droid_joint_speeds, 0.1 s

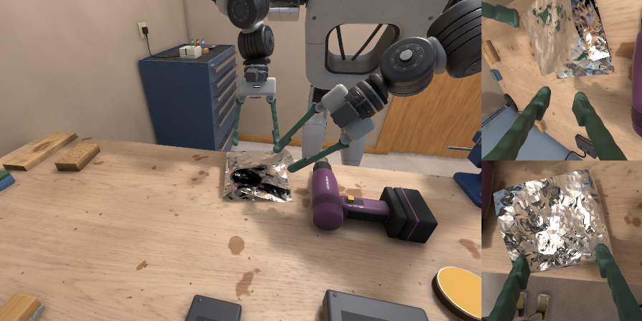R joints 131 53 -123 132 -56 -28 -31, 501 -300 72, 40 9 -91, 22 -98 0, 97. L joints 93 -5 -60 59 -61 -14 113, 640 -211 119, 13 -70 -70, 39 69 -62, 33. Torso joints 474. Camera 1065 -214 391, -81 -19 -56, -22 98 -1

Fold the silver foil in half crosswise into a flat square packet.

[0.00, -0.01, 0.00, 0.00, 0.00, 0.00, 0.01, 0.22, 0.01, -0.21, 0.08, -0.33, -0.04, -0.24, 0.51, 0.79, 0.000]
